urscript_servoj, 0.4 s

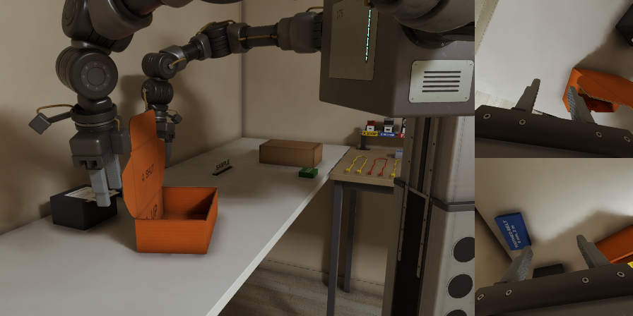R joints 91 44 -112 85 -61 4 76, 577 -354 913, 9 12 -99, -83 56 -1, 78. L joints 98 14 -115 69 -61 24 -42, 622 128 982, -4 -22 -97, -19 -96 22, 48. Torso joints 800. Base. Camera 493 782 1191, -14 -96 -23, -99 15 0
servoj([1.5837, 0.7636, -1.9492, 1.4804, -1.0579, 0.0731, 1.3235]) # right
rq_move(74) # right
servoj([1.7102, 0.2531, -2.0108, 1.2127, -1.0594, 0.4199, -0.7373]) # left
rq_move(143) # left
set_torso([0.800])
set_base([0.000, 0.000, 0.0000])

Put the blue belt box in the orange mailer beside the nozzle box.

servoj([1.5078, 0.6688, -1.9747, 1.0475, -0.9933, 0.2510, 1.1278]) # right
servoj([1.7111, 0.2551, -2.0093, 1.2180, -1.0600, 0.4177, -0.7349]) # left
set_base([0.000, 0.000, -0.0002])
